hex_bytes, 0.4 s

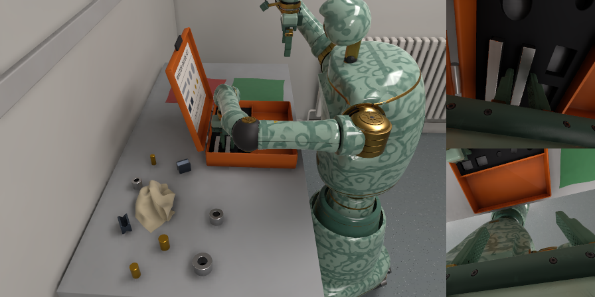R 211 495 1193, 0 100 0, 8 0 100, 110. L -2 817 1045, 0 100 -1, 100 0 -8, 24. Base. Camera 861, -2 62 78, 100 2 0

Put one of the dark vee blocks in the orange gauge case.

80080080080080080000080080A75F800800800C8A800800800
